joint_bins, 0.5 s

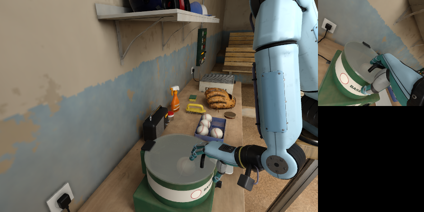R joints -27 35 37 142 83 -79 -12, 541 175 228, 36 -15 -92, 85 -34 39, 79, tips 15 0 125, 21 94 125, 4 94 125, -12 94 121, -27 100 105. Torso joints 788. Camera 499 613 661, 37 -82 -43, -92 -40 -4

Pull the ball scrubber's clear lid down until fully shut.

129 126 129 128 129 129 126 218 128 126 128 128 130 128 128 130 128 128 130 128 128 125 129 128
